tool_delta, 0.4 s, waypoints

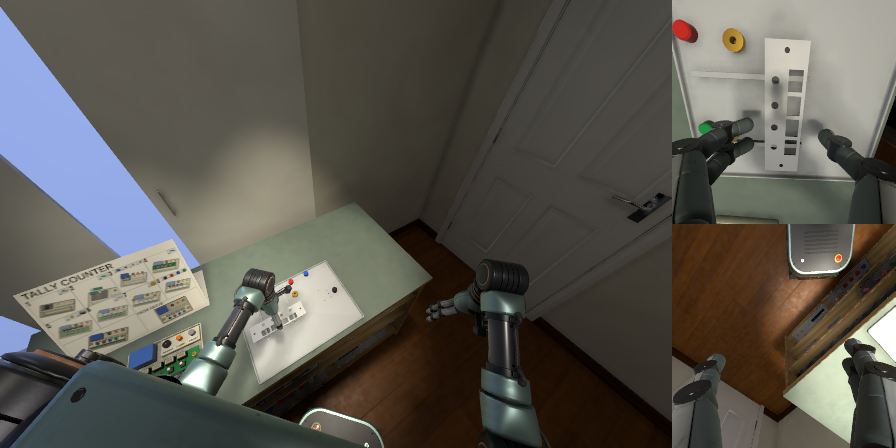R 346 651 246, 0 100 0, -97 0 23, 126, tips 0 -75 146, 12 74 147, -12 74 147. L -220 811 326, 0 100 0, 52 0 -86, 70, tips 0 47 145, 12 -40 142, -12 -40 142. Base. Head 14 46. Camera 1664, 0 72 69, 100 0 0

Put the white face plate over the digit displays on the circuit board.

R500500500 L500500518499499500494t500494495i500500499m500500499 B500500500
